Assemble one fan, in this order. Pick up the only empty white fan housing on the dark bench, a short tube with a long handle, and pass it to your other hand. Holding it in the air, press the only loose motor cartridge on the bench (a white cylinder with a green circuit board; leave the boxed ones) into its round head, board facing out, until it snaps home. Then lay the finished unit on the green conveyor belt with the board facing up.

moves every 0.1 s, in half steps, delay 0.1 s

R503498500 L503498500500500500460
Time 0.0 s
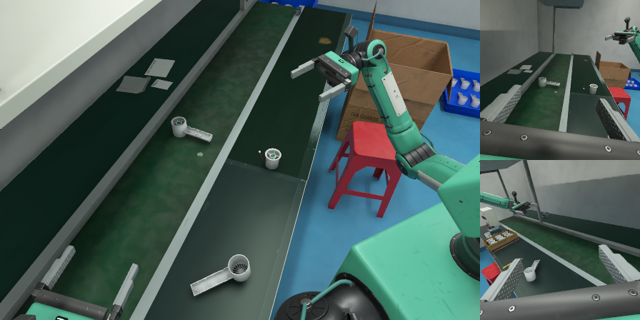C548 R549622427415516450449500586110e646682416 L444636313522506597597513477110e488587199

R497502490 L513510502496506502460
R489506475498498499500 L527532510492514504460
R481512459495498496500 L541552515488522506500
R477516451495498494500 L549564518484526508500
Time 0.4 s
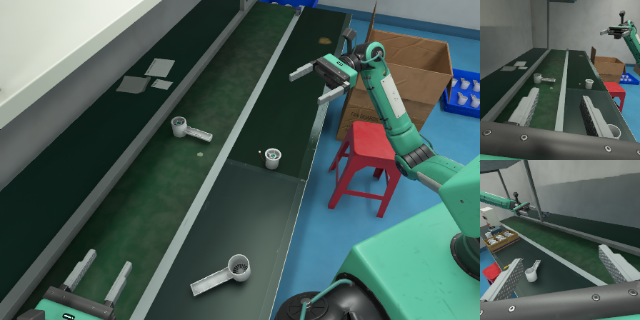C548 R546623422416517449449502586110e645683415 L449642315531512594594514468060e484587201

R474520444495498494500 L553568519483530510500
R475524442495498496500 L556570521483530510500e446500543
R478528442496498499500 L555572520481530509500
R482530440494500501500 L556572519480530510500
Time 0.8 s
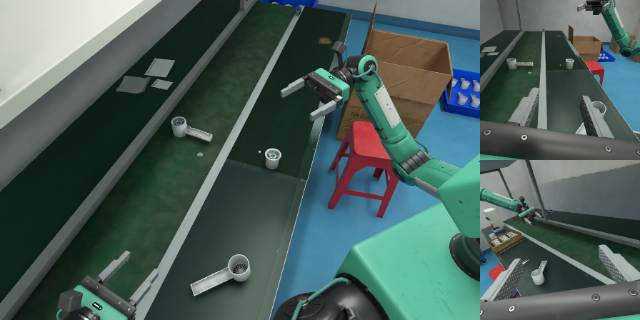C548 R540629411417518447448507585110e643688412 L460658320549526583584514447060e474588209

R489534440498500503500 L554570517481530509500
R497538440500500507500 L554570517481530509500
R503540445500500510500 L554572517483530510500
R508542449502500511500e512554449 L553570516483530510500
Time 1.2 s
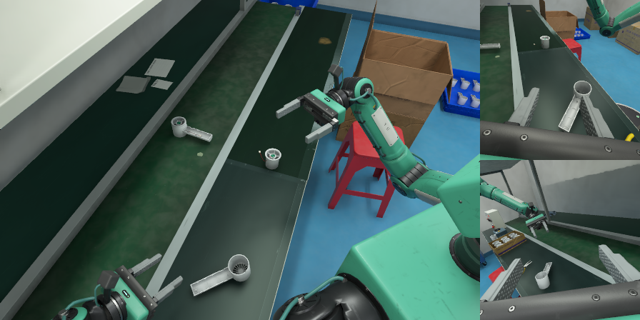C548 R538637398416513448448505585110e645697405 L471673324563539567569511428060e462592219

R511540451503498512500 L551570518480532510500
R512538454505496511500 L550570517480530510500
R510534460505494511500 L547566514483528510500
R509528464504494508500 L541556512487524508500
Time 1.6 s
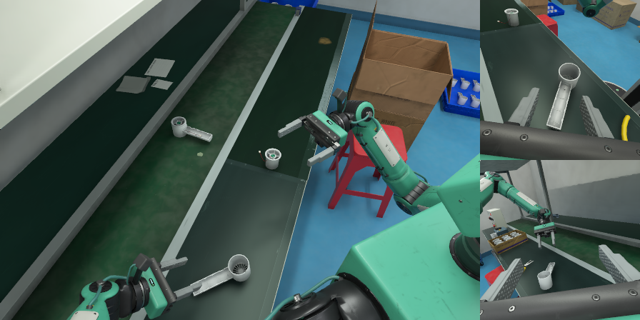C548 R540645389416508446446498584110e648707395 L481688327573551546551505414060e451602229

R508522469502496507500 L533546509488520506500
R507518473504496505500 L527536507491516506500
R506514482502498504500 L519524504494512505500
L510510503
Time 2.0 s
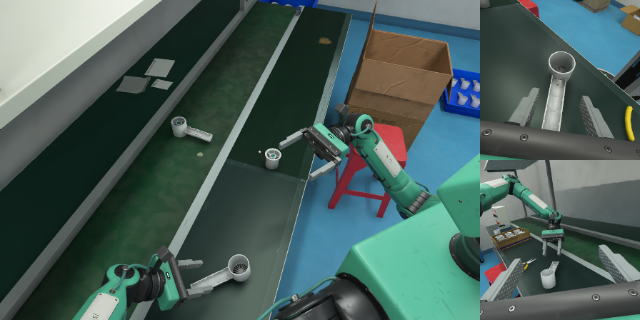C548 R541650384417506444444495583110e650710390 L487697329575557533539501408060e446612234

hold
hold
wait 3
R504498498 L505496496
hold
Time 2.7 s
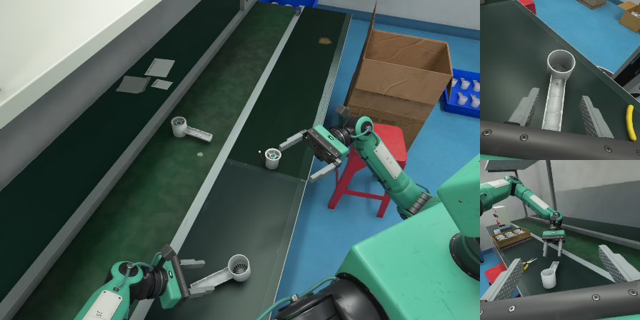C548 R541650384417506444444495583110e650711390 L487697329575557532539500408060e446613234

L504496498
hold
hold
L514520508
L525544516
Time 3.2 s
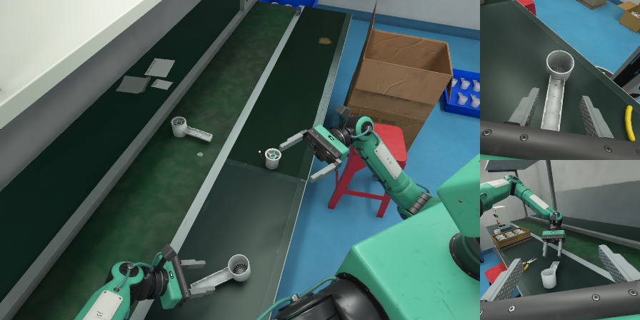C548 R541650384417506444444495583110e650711390 L487697329575557532539501408060e445614234

L529554519
L524548515
L520540510
L514528505
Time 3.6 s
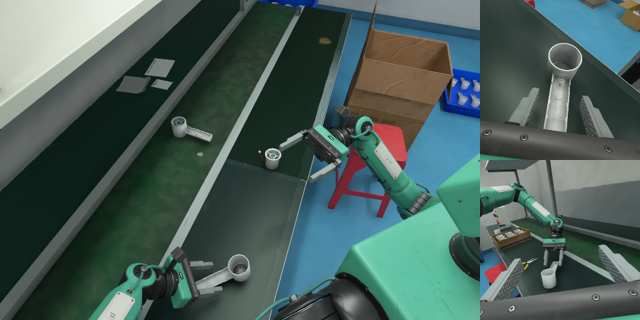C548 R541650384417506444444495583110e650711390 L493708333576557532539500408060e443627237

L509514502
hold
hold
R503498500502500501470 L501498498500500500460
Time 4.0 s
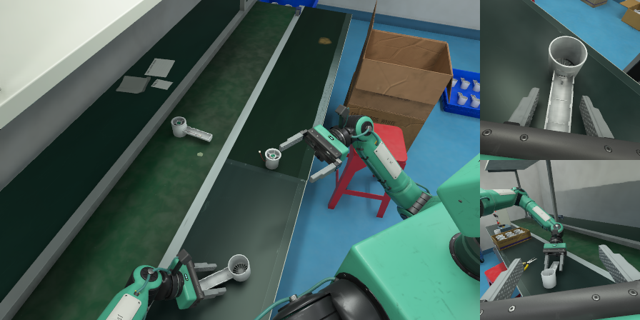C548 R541650384417506444444495583110e650711390 L494711334575557532539500408060e442630237

L501498498500500500460
L503500500500500500460
L503498500500500500468
L503494500
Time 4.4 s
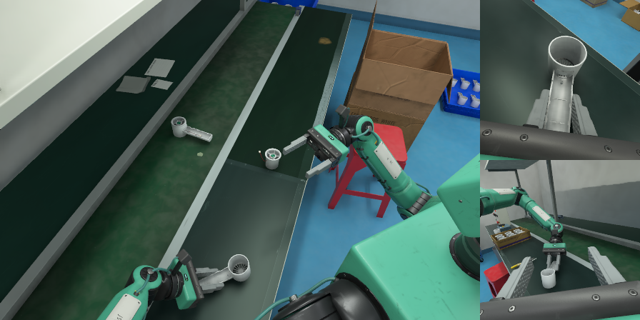C548 R541650384417506444444494583080e650711390 L494711334576557532539500408030e442630237

R500500500498498499500 L503468500
R496502502497496498500 L502436501498498499500
R493506502497496498500 L502408504499494492500
R492508504497496498500 L501394508500488483500
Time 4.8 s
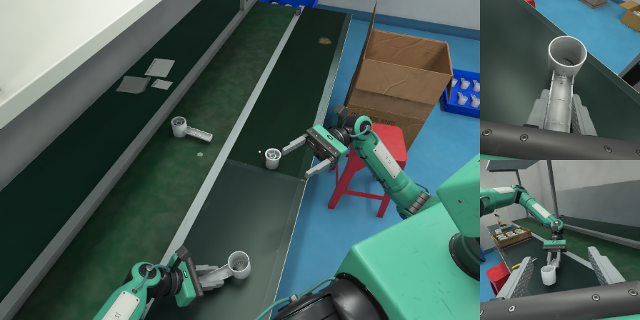C548 R540650384418506443443496582080e649710390 L494702334576557533540499408030e444621235

R490508503495496496500 L498402513501484476500
R490506503495494496500 L497416518501480471500
R489508505495494496500 L499432524501478468500
R488508506497496498500 L502438531501478468500
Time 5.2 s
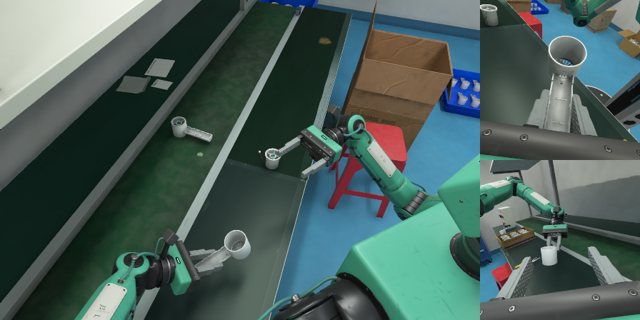C548 R537652385421506439439500579080e646710391 L493683337580543542550491414030e446612233

R489508505497496498500 L507444545502478467500
R490506503495494496500 L513452557502480467500
R492508504495494496500 L524468575505484469500
R491508506497496498500 L537486592507488473500
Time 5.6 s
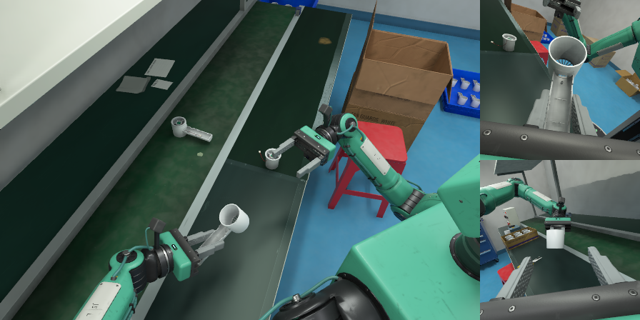C548 R535654386423506436436504577080e644709392 L495672347581524554559478422030e444621234

R491506506497496498500 L548506597510492480500
R492504504497496498500 L553518593512496487500
R494504501497498498500 L563522583517496490500
R494504501497498498500 L568518573523492492500
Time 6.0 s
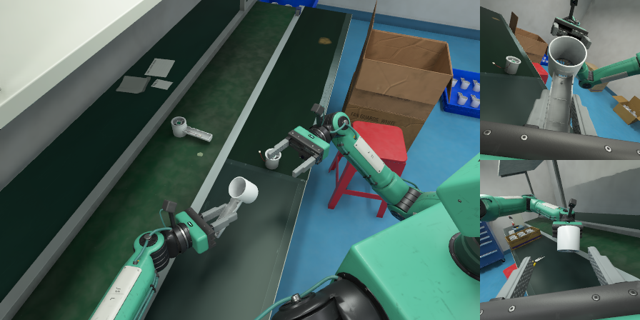C548 R532656387425506434434507575080e642709392 L505674367581508558558476422030e441653247

R496504502497496498500 L561502542525488496500
R496504502 L549486514522486497500
R497502500498498499500 L535478496520486497500
R497502500500498497500 L523482492514488498500
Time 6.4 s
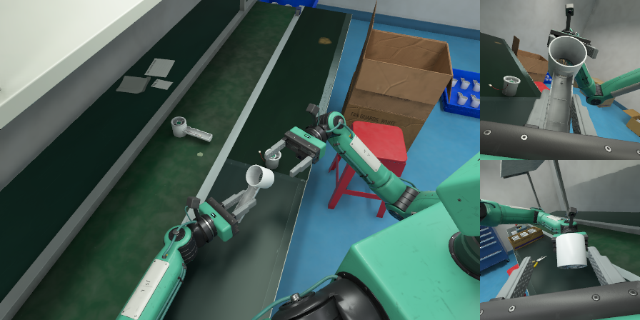C548 R531657388427506432433510574080e640708393 L516673375576494565564486425030e445667250

L512488494508492499500
hold
hold
R503498500 L503498500
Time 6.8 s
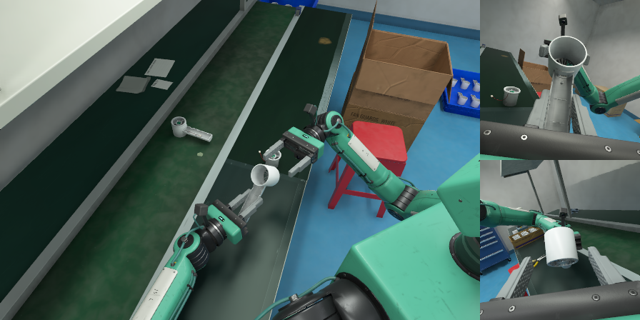C548 R530657388427506432432511573080e640708393 L518671374572490568568489427030e447669249

R500498497
R484500481500502503500
R466500465
R456502455502502501500
R453502453502502501500e460506483
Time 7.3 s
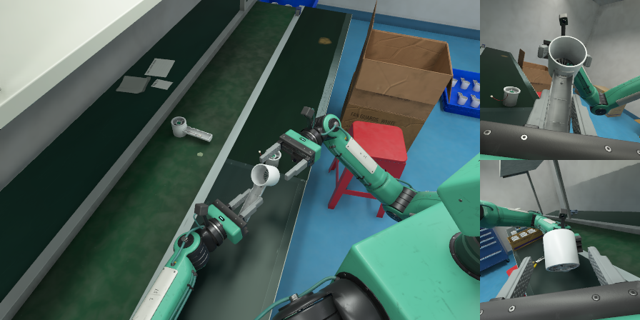C548 R525658383427506432433510573080e635709391 L518671374572490568568489427030e447669249

R458502456e461508482
R466502465e469504485
R475500474
R483500480
